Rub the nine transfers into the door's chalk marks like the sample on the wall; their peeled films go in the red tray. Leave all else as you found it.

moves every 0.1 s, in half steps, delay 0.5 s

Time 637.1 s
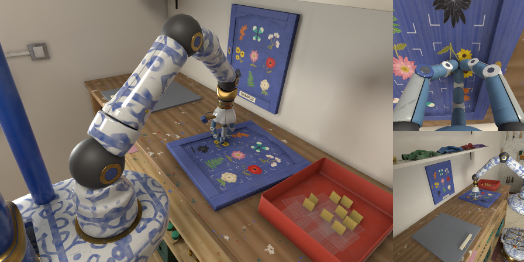C532 R529646460501600501501499600006t500490646i509506646m490506646e491538404

R509512496
R511512501t500495501i502499500
R509512505
R506510506m499500500
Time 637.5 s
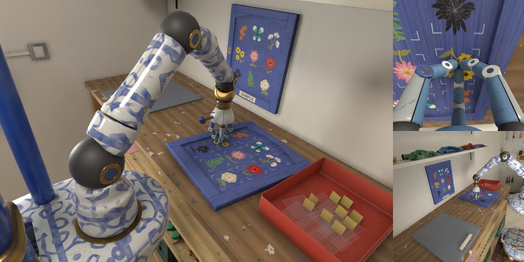C532 R527646459500600501500499600007t500489647i509507647m489507647e491537403

R503508504
R501502503t500498501
R502496501
R514486508t500500501i499500500
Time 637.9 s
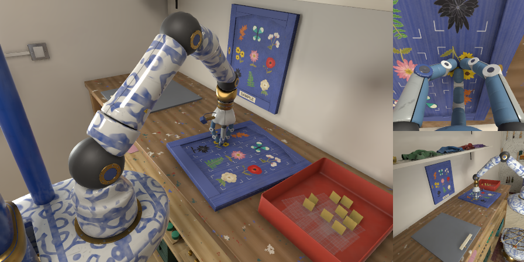C532 R529646459500600500501500600008t500487647i511505647m490505647e492538404

R524480515t500502500m501500500
R518486512t500503499
hold
Rt500502499
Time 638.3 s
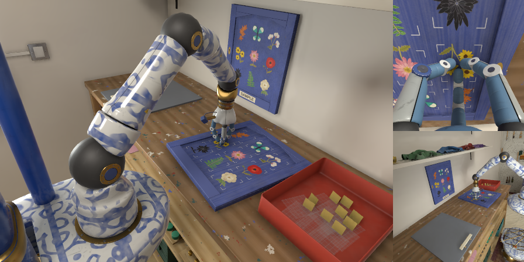C532 R529645460500600500501500600010t500485647i511506647m489506647e492538404

hold
R505502503
R530502516
R556504531
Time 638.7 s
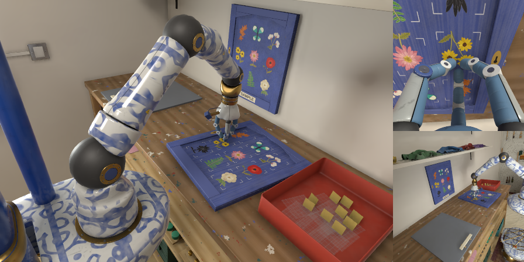C532 R532642462500600500501500600008t500488647i510505647m490506647e492539404

R572504539
R574504540
R573502542
R568504537
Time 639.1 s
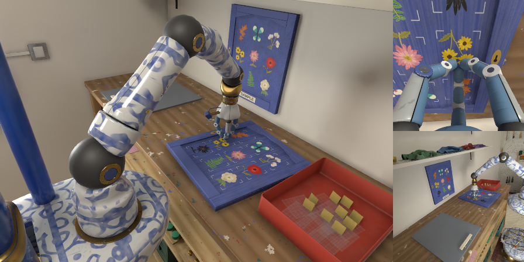C532 R534642463500600500501500600007t500489647i510505647m490506647e494541405

R544504524
hold
hold
hold
